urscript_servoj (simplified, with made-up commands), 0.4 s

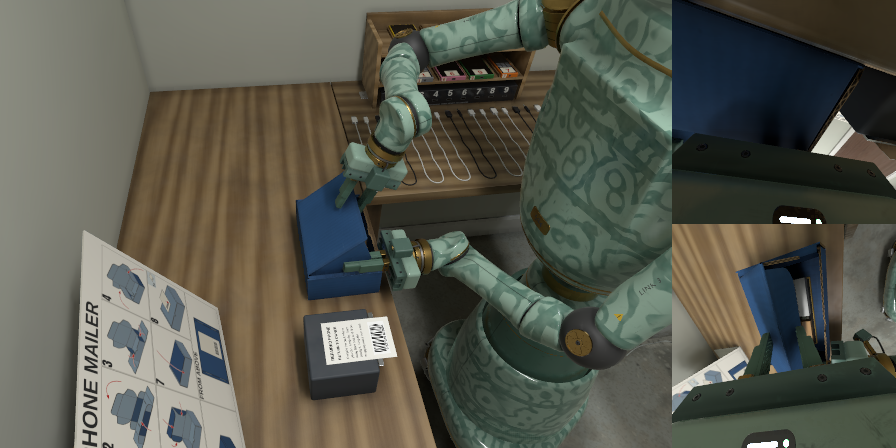R joints 67 33 -76 113 81 -114 23, 483 -121 132, 40 -3 -92, -92 3 -40, 34. L joints 29 5 -74 77 -50 -84 130, 507 -12 81, 100 2 7, -1 100 -6, 2. Torso joints 349. Base. Camera 658 535 766, -15 -68 -71, -98 19 3
right: servoj([1.1648, 0.5712, -1.3181, 1.9790, 1.4051, -1.9822, 0.4040])
right: rq_move(177)
left: servoj([0.5062, 0.0834, -1.2985, 1.3478, -0.8773, -1.4675, 2.2643])
left: rq_move(250)
set_torso([0.349])
set_base([0.000, 0.000, 0.0000])

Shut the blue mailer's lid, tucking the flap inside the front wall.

right: servoj([1.1234, 0.5764, -1.3174, 2.0067, 1.2867, -1.9682, 0.4089])
right: rq_move(180)
left: servoj([0.5028, 0.0841, -1.3000, 1.3473, -0.8889, -1.4733, 2.2777])
left: rq_move(215)
set_torso([0.348])
set_base([0.000, 0.000, -0.0003])
